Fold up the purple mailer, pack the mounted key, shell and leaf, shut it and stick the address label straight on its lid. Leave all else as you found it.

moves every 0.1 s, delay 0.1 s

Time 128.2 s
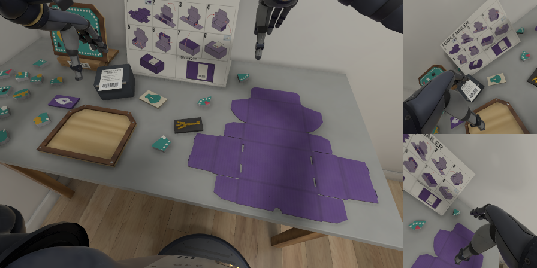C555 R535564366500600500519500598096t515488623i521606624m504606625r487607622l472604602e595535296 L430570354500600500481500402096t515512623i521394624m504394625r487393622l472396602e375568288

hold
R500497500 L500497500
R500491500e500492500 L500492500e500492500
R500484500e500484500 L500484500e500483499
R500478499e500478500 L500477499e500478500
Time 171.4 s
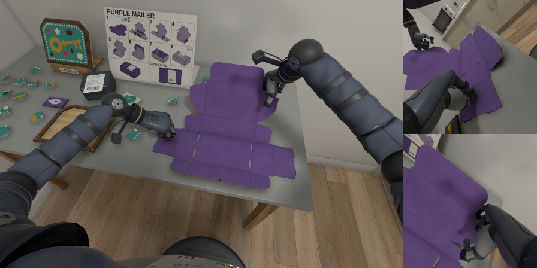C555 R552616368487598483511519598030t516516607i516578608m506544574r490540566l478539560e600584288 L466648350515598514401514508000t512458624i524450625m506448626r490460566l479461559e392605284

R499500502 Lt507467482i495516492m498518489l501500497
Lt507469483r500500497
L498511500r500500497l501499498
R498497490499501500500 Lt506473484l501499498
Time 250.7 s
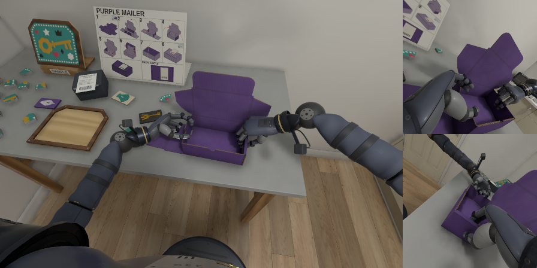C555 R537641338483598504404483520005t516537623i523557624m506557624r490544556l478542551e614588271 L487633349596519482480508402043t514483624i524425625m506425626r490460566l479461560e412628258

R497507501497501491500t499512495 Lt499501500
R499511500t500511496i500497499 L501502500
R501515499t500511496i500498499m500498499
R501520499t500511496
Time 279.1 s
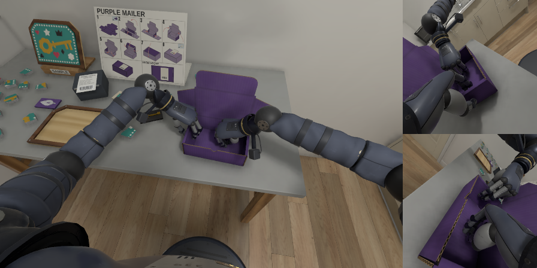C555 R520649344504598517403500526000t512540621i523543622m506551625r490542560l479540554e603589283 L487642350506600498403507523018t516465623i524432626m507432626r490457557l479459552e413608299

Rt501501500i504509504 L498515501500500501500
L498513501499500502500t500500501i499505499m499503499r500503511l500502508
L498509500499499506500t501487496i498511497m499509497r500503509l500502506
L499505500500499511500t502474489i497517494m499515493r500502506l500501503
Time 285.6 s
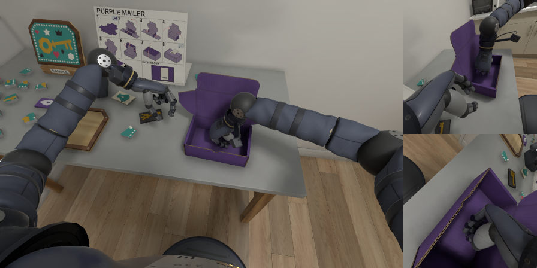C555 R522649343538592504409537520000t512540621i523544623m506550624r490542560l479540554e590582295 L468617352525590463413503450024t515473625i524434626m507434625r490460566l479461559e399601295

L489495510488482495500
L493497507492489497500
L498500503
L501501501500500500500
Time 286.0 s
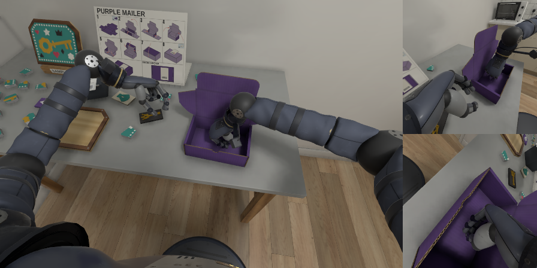C555 R522649343538592505409537521000t512540621i523544623m506550624r490542560l479540554e590582295 L464614355539582457426500433024t515473625i524434626m507434625r490460566l479461559e396601293

hold
Li500499500
Lt515493500i501487501m500495502r500500501
Lt539476491i503462497m500472505r499500517l501502505
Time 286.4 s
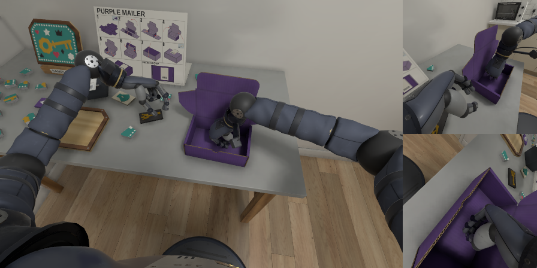C555 R522649343538592505409537521000t512540621i523544623m506550624r490542560l479540554e590582295 L464615355539582457426500433024t515473625i524433626m507434625r490460566l479461559e396601293

Lt550457476i503440484m499439496r496473548l497493529
Lt536444461i501443476m498427480r492422547l488459544
Ri503507504 Lt504442455i500461476r493402517l477424525
Lt493463469r496425488l483427500
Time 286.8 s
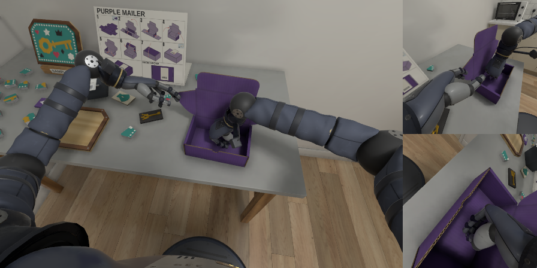C555 R522649343538592505409537521000t512540621i523544623m506550624r490542560l479540554e590582295 L464615355539582457426500433041t571425596i527370609m505367619r485413622l471443600e396601293

Lt488483488i500496496l493462490
Lt495500502i496511510m499499499r500490491l500489492
Lt495513510i491540525m498538515r501517510l501505503
Rt501502500 Lt489527513i492572525m499584500r504570513l507538511
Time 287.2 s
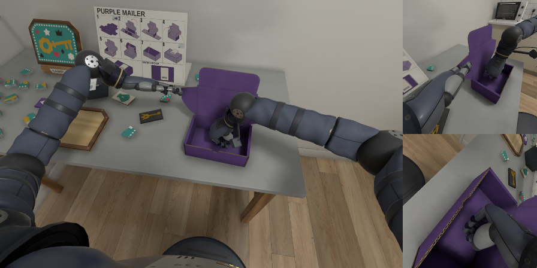C555 R522649343538592504409537521000t512540621i523544623m506550624r490542560l479540554e590582295 L464615355538582457426500433022t559399576i524366607m505357612r483360602l459385593e396601293

Lt478540509i496577513m501593466r507596481l515571492
Lt467546496i498552501m503560449r506576454l516567467
Lt476531494i499522497r504532452l518535458
Lt486518495l508505474
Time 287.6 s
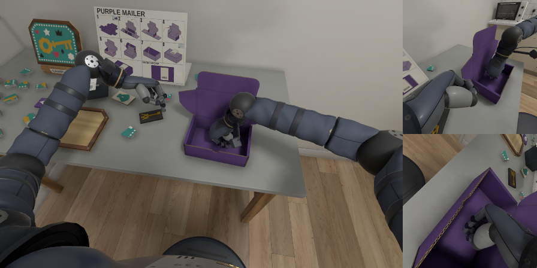C555 R522649343538592504409537521000t512540621i523544623m506550624r490542560l479540554e590582295 L464615355539582458426500433000t532443585i517446626m506455581r490459581l476459578e396601293

Li500502499r500500492l501501491
L500501503499498499500t497504498i501505499l501500496
L495499515497489496500l500500498
L490498527494480492500i501504499
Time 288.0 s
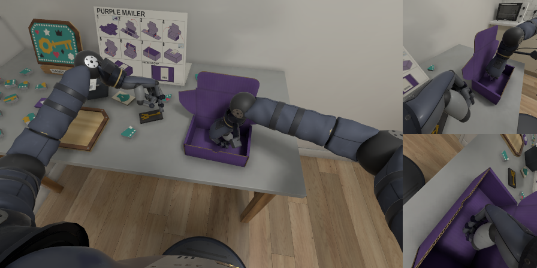C555 R522649343538592504409537521000t512540621i523544623m506550624r490542560l479540554e590582295 L464614358544580459431501428000t522455581i517451625m506456575r490460567l478461560e396601292

L489498533492477490500i500501500
L495498533493477490500
L514499531495482493500
L534500526497489496500
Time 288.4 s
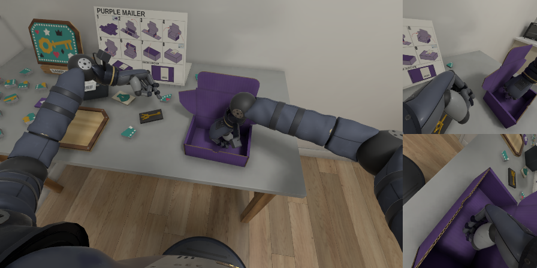C555 R522649343539592504409537521000t512540621i523544623m506550624r490542560l479540554e590582295 L462613370565569468455500411000t521456580i517452625m506456575r490460566l478461560e397603292

L547501511499495498500
L547501493
Ri503507503 L526500477501500501500
L503501468502500502500
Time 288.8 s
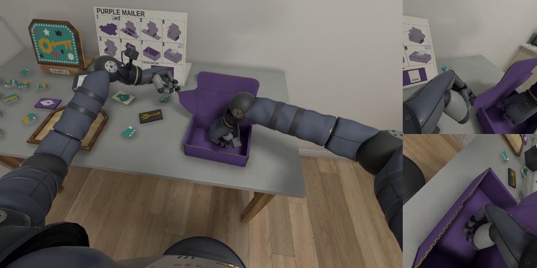C555 R521649343538592504409537521000t512540621i523544623m506550624r490542560l479540554e589582295 L480613372568567471461500408000t521456580i517452625m506456575r490460566l478461560e405606296

L497503464505500505500
L504505464508500509500i500501500
L516504468509500510500
Ri504508503 L526502474510500510500i500503499
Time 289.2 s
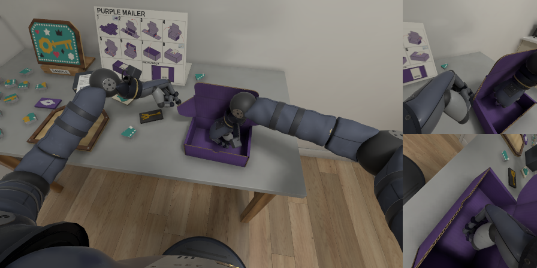C555 R522649343539592504409537521000t512539622i523543623m506550624r490542560l479540554e590582295 L481614357561576479462505408000t521456580i517450625m506456575r490460566l478461560e397608286

L528497488513501508500
L527492503515503506500i501504499
L527491515517504505500
L527493522518503505500
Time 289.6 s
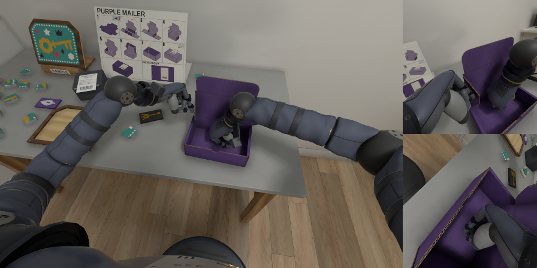C555 R522649343539592504409537521000t512539622i523543623m506550624r490542560l479540554e590582295 L493612355551586497457522412000t521456580i518454624m506456575r490460566l478461560e402610288

L526498525518502504500
L525502527518501503500
L521508525519501503500
L516511521518500503500
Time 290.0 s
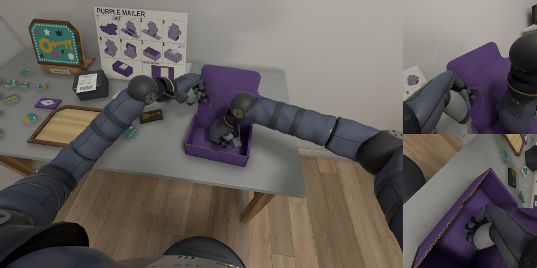C555 R522649344539592505409537521000t512539622i523543623m506550624r490542560l479540554e590582295 L502611365547587517454541421000t521456580i518456623m506456574r490460566l478461560e410612292

L509509513511500501500i499498501
L504505505i499497501
Li499496501
Li499495502
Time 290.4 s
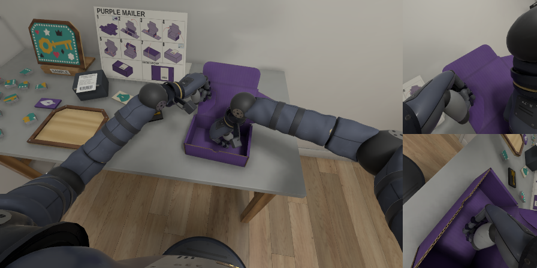C555 R522649344539592505409537521000t512539622i523543623m506550624r490542560l479540554e590582295 L505614370546584529453550428000t521456580i518455623m506456575r490460566l478461560e414615292

Li499496501
Li499498501
hold
hold
Li499495502
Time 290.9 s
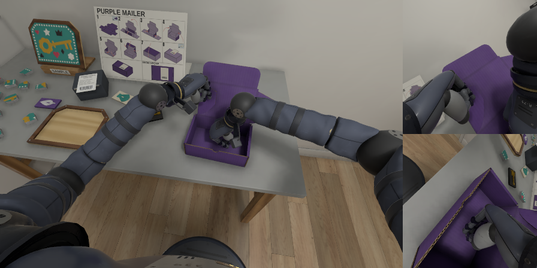C555 R522649344539592505409537521000t512539622i523543623m506550624r490542560l479540554e590582295 L505614370546584529453550428000t521456580i518455624m506456575r490460566l478461560e414615292

L501501502i498494502
Rt501502499
Li498493502
hold
Li498493502
Li498493502
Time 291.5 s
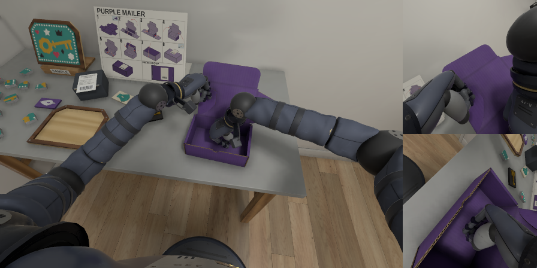C555 R522649344539592505409537521000t512539621i523543623m506550624r490542560l479540554e590582295 L505614370546584528453550427000t521456580i517454624m506456575r490460566l478461560e414615292

hold
Li498492502
L500500501499500500500
L496496496493500500500
L491492489487500499500
L486492483485499498500i498493502
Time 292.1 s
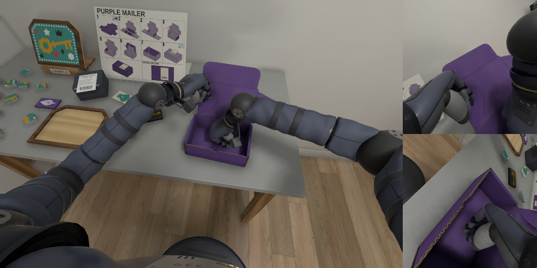C555 R522649344539592505409537521000t512539621i523543623m506550624r490542560l479540554e590582295 L503613368546586522453545424000t521456580i517451625m506456575r490460566l478461560e411613292

L483494479484499497500
L481498479484499497500
L480502481484499497500
L479507482484498496500i499498500
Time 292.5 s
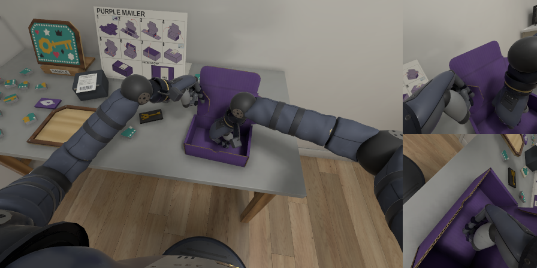C555 R522649344539592504409537521000t512539621i523543623m506550624r490542560l479540554e590582295 L497611359549587506456530416000t521456580i516446626m506456575r490460566l478461560e406611290

L478510484484498496500i500501500
L477510492485498495500i501506498
L476507500486498494500i501505498
L475504496
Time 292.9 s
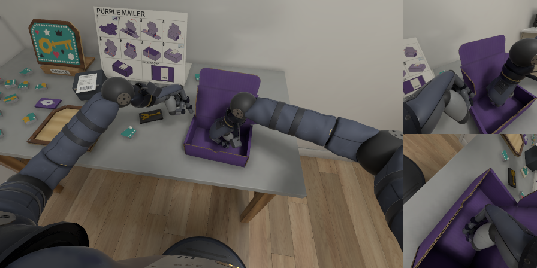C555 R522649344539592505409537521000t512539621i523543623m506550624r490542560l479540554e590582295 L487614352555583487460513409000t521456580i516448626m506456575r490460566l478461560e398609284

L474501488497500499500
L474500484
L476500485
L486501491
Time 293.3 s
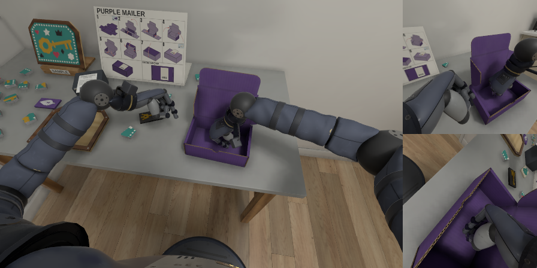C555 R522649344539592504409537521000t512539621i523543623m506550624r490542560l479540554e590582295 L476615347558579482461507408000t521456580i517452624m506456575r490460566l478461560e388605277

L496501498
hold
hold
Li500502500
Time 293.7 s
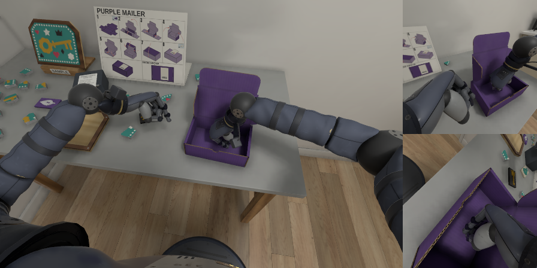C555 R522649344539592504409537521000t512539621i523543623m506549624r490542560l479540554e590582295 L472615345558579482461507408000t521456580i517452624m506456575r490460566l478461560e385603273

Lt500499507i500494502m500500504
Lt498507528i500480505m499497520
Lt495531542i501460503m498477541
Lt495550535i503450499m500446544l501500500
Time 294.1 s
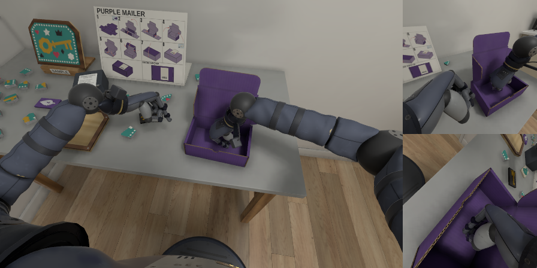C555 R522649344539592504409537521000t512539621i523543623m506550624r490542560l479540554e590582295 L472615345558579482461507408000t521456589i517447626m506457581r490460566l478461560e385603273

Lt496549516i505465497m501447529
Lt499527502i505481497m502463510
Lt499511499i504488497m501482501
Lt500505499
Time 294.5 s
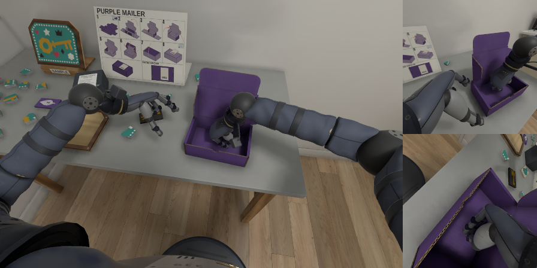C555 R522649344539592504409537521000t512539621i523543623m506549624r490542560l479540554e590582295 L472615345558579482461507408092t516508624i522402627m506401626r490460566l479461560e385603273

hold
hold
R506485495500500499500 L503499496503507506500t500492502i500505501m500504500
R507462492501501499500e516478500 L505497491506513512500t500495502
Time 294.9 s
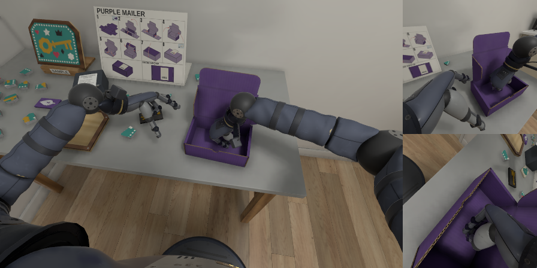C555 R522649343539592504410537521000t512539621i524545624m506550624r490542560l479540554e591581295 L472615344557580481460507409096t515512623i524395625m506394626r490460566l479461560e385602274

R503448489504501500500t501507498i500499500m499497499l500500501 L506495489507516514500t500495501i500504500m500504500
R498448482506502500500t502520491i497491496m499491495 L506495488507516514500t500496500m500504500
R496454473507507502500t504530483i494485492m498485491r500500499l500500499 L506495487507516514500i501497498m500504500
R497462465507513505500t503521489i496492496m499488493r500501497l501501498 L506496488507516514500i501496498m500504500
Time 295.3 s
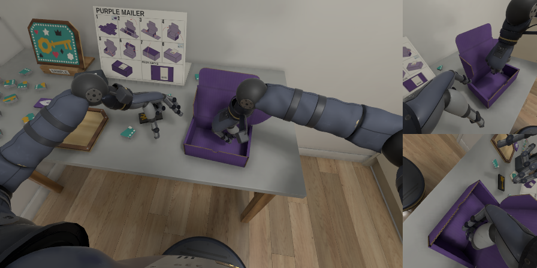C555 R523630338539592509410536524000t513543620i526547625m506551625r490542560l478540555e596572294 L473613340537591479441506420090t515507624i523405627m506399626r490460566l479461560e385599280

R505471465504518510500t502511495i500497499m499492496 L508497489507516514500i501491498m500504500
R513477471501521514500t502502499i505500501m497495498r500501497l500501498 L509497488507516514500m500504500
R522485480497522516500t500493501i503505502m497499500l500500498 L510497488507516513500t499500499m500505500
R527490488494521517500m499499500l500501498 L511498489507516513500t500497500i500496499m500505500
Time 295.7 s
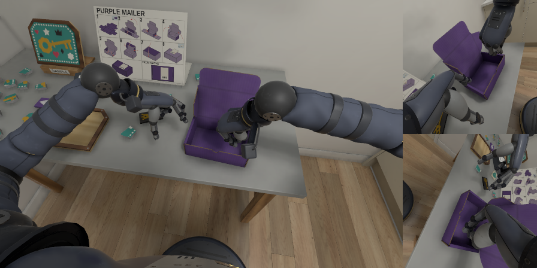C555 R525615322525597506417519552000t513546619i525546624m506552626r490543557l478541552e612571283 L476612334508598485420497440086t515503625i524399626m506405626r490460566l479461560e390596291

R530492494492521518500i501503501r500500501l500500501 L512499490508517512500t500496500m500505500
R531494496492520518500r500499502e531500457 L514500491508517512500t500496500m500505500
R532495496492520518500t502512496i499497498m499494496r500499503l501499503e528498455 L518502491508518511500t500497500m500505500
R532494496492520518500t500490503i500503501m500499500r500498508l501498507e526496453 L521504492508518509500t500497500m500505500
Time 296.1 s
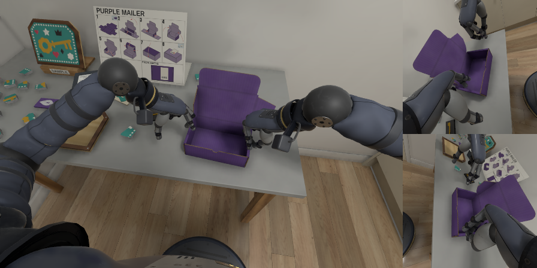C555 R536612319501600492431507572000t513540620i525549625m505552626r490542558l478541552e623571268 L480612331490599495410489458081t515499625i524396625m506410626r490460566l479461560e396595298

R532495496492519519500t500491503i500503501m501500501e522495452 L525505494509518508500t500497500m500505500
R531495496493519519500t500491503e518492453 L527506496509519507500t500497500m500505500
R531495495493520518500m501500500r500500502 L528507496509519506500t500497500m500505500
R529496495493519517500t501499501i499500500 L526507496508518505500t500497500m500505500
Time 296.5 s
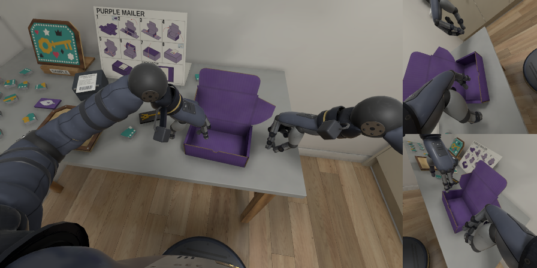C555 R549609317469594485455500589002t513534622i525550626m506551626r490540565l479539559e633569248 L490614329478597513403480483074t515496625i524396625m506417626r490460566l479461560e407596306

R518498497495511510500t501500501 L516504498505511503500t500497500m500505500
Rt501501501 Lt500497500m500505500
R499500501500500500500t501502501 L499501501t500497500m500505500
Rt502508497i498495497m499495497r500500499 Lt500497500m500505500
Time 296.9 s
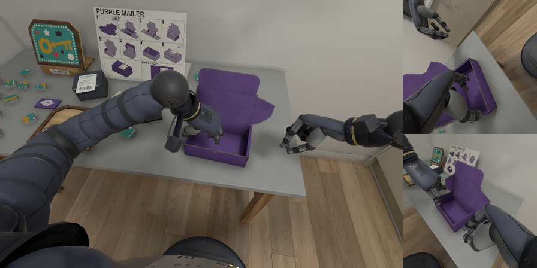C555 R556608316452587486472500596002t514533623i524551626m506550626r490540566l479539559e635566236 L497616328476594525403476498068t515492625i524396625m506423626r490460566l479461560e414596310

Rt503521491i496488494m499489493r500500497l500500497 L500500499500500500500t500497500m500506500
Rt505531484i495484492m498484490 Lm500506500
Rt503524488i497488494m498489493r500500497l501500497 Lt500497500m500506500
Rt502515494i498492497m498494497r500500497l501501498 L499499500t499497500m500506500
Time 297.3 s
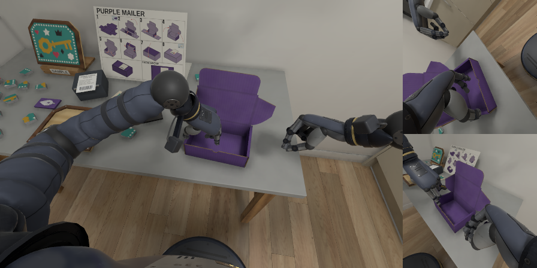C555 R556608316452587486472500596000t515541621i523547624m507546623r490540563l479539557e636566236 L497616328476594525403476498061t516489625i524396625m506430626r490460566l479461560e414596310

R499500499t501506498i500496498m499498499r500500497l501501498 Lt499497500m500506500
Rt500497501i502500500m499502501r500500497l500500498 L500499499t500497500m500506500
Rt500493502i501502501m500504502r500500497l500500498 Lt500497500m500506500
Rr500501498l500500498 Lt500497500m500506500
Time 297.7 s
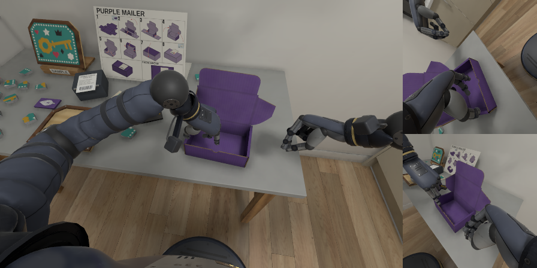C555 R556608316452587486472500596000t515540621i524548624m505546623r490540560l479540555e636566236 L497616328476594525403476498055t515486625i524396625m506437626r490460566l479461560e414596310

Rt499496501l500501499 Lt500497500m500506500
Rt500509497i499496498m500495497r499501501l500500501 Lt500496500m500506500
Rt505512497i500502500m500496498l500500501 Lm500506500
Rt526522492i505532504m502515506r500498508l501500502 Lt500496500m500505500
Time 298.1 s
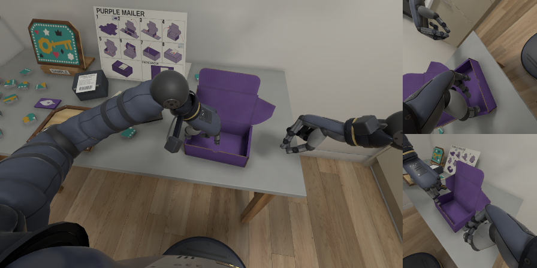C555 R556608316452587486472500596000t515536622i523549625m505549624r490541559l479541553e636566236 L497616328476594525403476498047t515483625i524396625m506444626r490460566l479461560e414596310

Rt542532483i508563497m502556508r499504536l501498517 Lt500496499m500504499
Rt541541470i507580477m500585494r495543559l493517544 Lt500496499
Rt521544462i502563470m498582477r492598536l484559544 Lt500496500
Rt504536465i497535475r493600502l480582514
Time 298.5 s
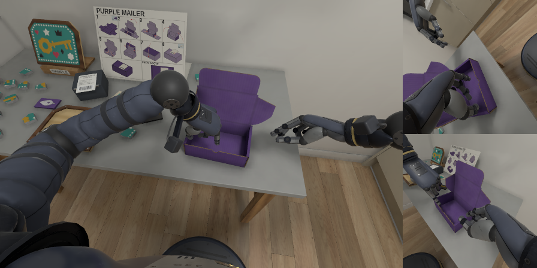C555 R556608316452587486472500596020t555567608i531607624m507599633r489544596l480538573e636566236 L497616328476594525403476498040t515478624i524396625m506450625r490460566l479461560e414596310

Rt492522480i494507494m498520485r497556485l487559495 Lt500498500
Rt492509493i494496504m499504496l496522490 Lt500496500
Rt496494505i491473520m499476513r501491507l499503498
Rt495478512i490442525m499426512r502454516l502483509 Lt500497500
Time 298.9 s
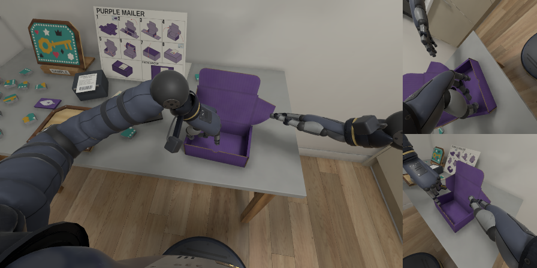C555 R556608316452587486472500596025t557603575i526638603m504648609r483637605l460614593e636566236 L497616328476594525403476498037t515475624i524396625m506450625r490460566l479461560e414596310

Rt485463512i494422518m501402477r505414494l511442504 Lt500497500
Rt473454502i498438505m502427455r507416457l516427475 Lt500497500
Rt473462496i500465497m502468459r506450450l514446459 Lt500497500
Rt480475495i500486497r502487467l508481466 Lt500497500
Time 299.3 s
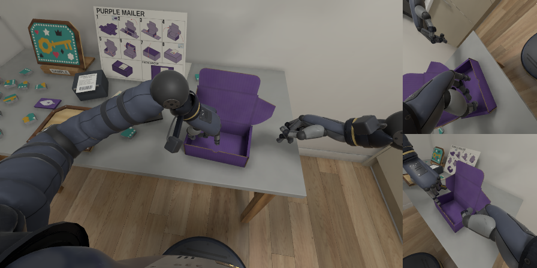C555 R556608316452587486472500596000t537562586i517557627m505547587r489544588l472545586e636566236 L497616328476594525403476498032t515470624i524396625m506450625r490460566l479461560e414596310

Rt491490497m501498493l504498488
Rt497497498m500499494r500500495l501500495 Lt499498500
Rt498499499i500498499m500500496r500501496l500500496 Lt499497500
Rt499499499i500498499
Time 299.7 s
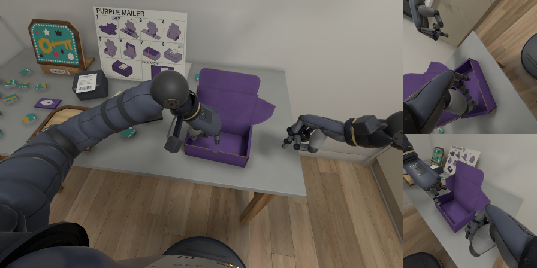C555 R556608316452587486472500596000t523545582i517550625m506544576r490540569l478538563e636566236 L497616328476594525403476498030t515468624i524396625m506450625r490460566l479461560e414596310

Rt499499499 Lt500497500
Ri500499500 Lt500497500
Lt500497500
Lt500497500
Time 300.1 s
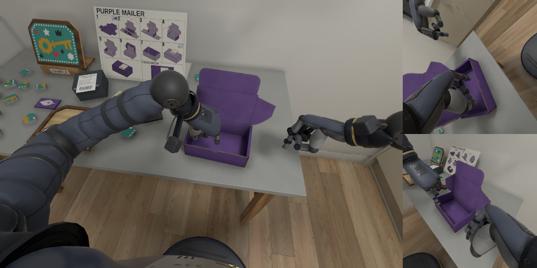C555 R556608316452587486472500596000t521544581i517548625m506544575r490541566l478539560e636566236 L497616328476594525403476498026t515464624i524396625m506450625r490460566l479461560e414596310

Lt500497500
Lt500497500
Lt500497500
R504501505500502502500 L501502504500502501500t500497500
